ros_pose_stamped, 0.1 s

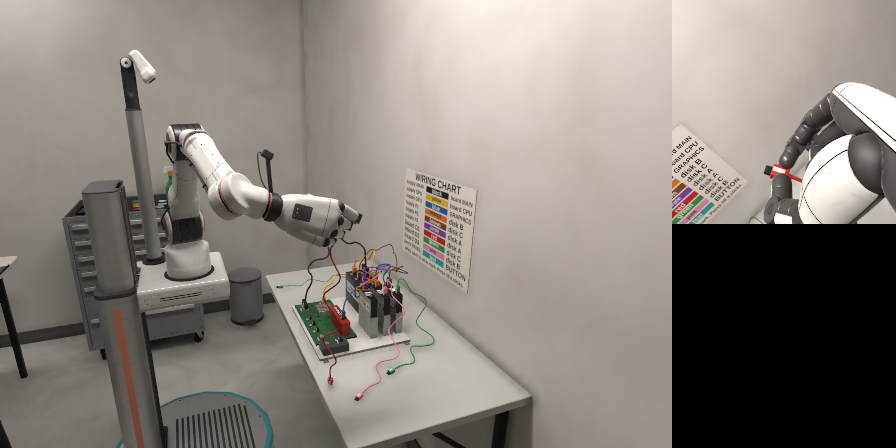R 439 -548 523, 72 56 -41, 61 -79 -3, 0, tips 25 50 155, 26 80 157, 9 64 89, -15 61 79, -31 59 72. Base. Camera 69 -1474 814, 34 90 -29, 94 -35 -1
pose: {position: {x: 0.4389, y: -0.5480, z: 0.5234}, orientation: {x: -0.798, y: -0.261, z: -0.510, w: 0.187}}
gripper: {position: 0.0003}
thumb: {thumb_x: 0.0246, thumb_y: 0.0500, thumb_z: 0.1546}
index: {index_x: 0.0260, index_y: 0.0795, index_z: 0.1569}
middle: {middle_x: 0.0095, middle_y: 0.0639, middle_z: 0.0893}
ring: {ring_x: -0.0147, ring_y: 0.0607, ring_z: 0.0795}
little: {little_x: -0.0310, little_y: 0.0589, little_z: 0.0725}
base: {forward: 0.0000, left: 0.0000, turn_left: 0.000}

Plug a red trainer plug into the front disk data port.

pose: {position: {x: 0.4391, y: -0.5643, z: 0.5234}, orientation: {x: -0.799, y: -0.261, z: -0.509, w: 0.187}}
gripper: {position: 0.0000}
thumb: {thumb_x: 0.0271, thumb_y: 0.0669, thumb_z: 0.1471}
index: {index_x: 0.0300, index_y: 0.0617, index_z: 0.1460}
middle: {middle_x: 0.0095, middle_y: 0.0640, middle_z: 0.0893}
ring: {ring_x: -0.0143, ring_y: 0.0606, ring_z: 0.0794}
little: {little_x: -0.0303, little_y: 0.0589, little_z: 0.0725}
base: {forward: 0.0000, left: -0.0001, turn_left: 0.000}
